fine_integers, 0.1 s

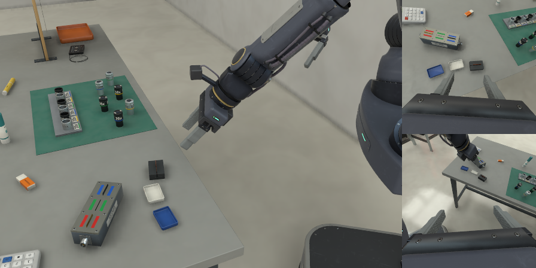R 393 -58 260, 44 60 -67, 88 -45 17, 110. L 606 227 154, 62 6 -78, 18 -98 7, 66. Camera 414 952 641, 18 -82 -55, -98 -21 0
39263,-5809,25988,-22002,-14516,-11001,11000,60622,22682,15378,29489,3058,10358,6612

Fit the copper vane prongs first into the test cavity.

39276,-5754,26007,-21990,-14522,-11008,11000,64419,20805,13099,30004,4389,10353,6611
